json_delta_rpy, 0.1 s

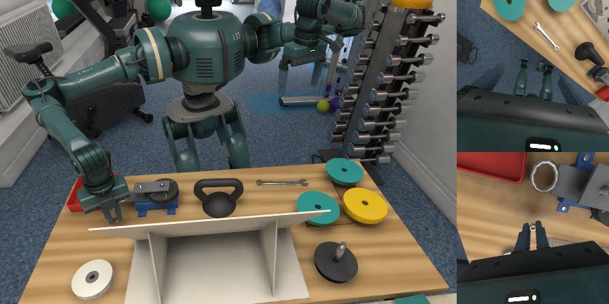R 383 -467 47, 1 0 -100, -4 100 0, 12. L 404 103 311, 0 0 -100, 0 -100 0, 110. Base. Camera 935 -423 655, -68 38 -63, 49 87 0

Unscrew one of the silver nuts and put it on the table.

{"right": {"position": {"x": 0.1, "y": -0.2, "z": -7.5}, "grip": 0.00}}
